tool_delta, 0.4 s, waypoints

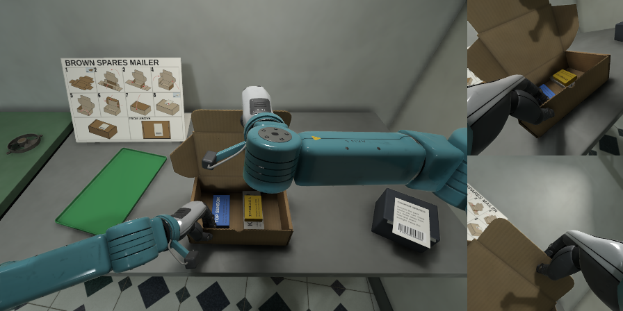R 37 288 408, 1 77 64, 2 -64 77, 0, tips 15 40 124, 21 54 125, 4 53 126. L -59 519 259, 34 94 2, -20 9 -98, 0, tips 16 -40 124, 22 -53 125, 4 -50 125. Base. Head 0 45. Camera 1379, 0 70 71, 100 0 0

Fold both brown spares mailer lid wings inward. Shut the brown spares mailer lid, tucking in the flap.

R499507531465500499500t502518493i499488495m501489494 L499501504499500500501t501482493i498512495m500505497 B500500500 E501500
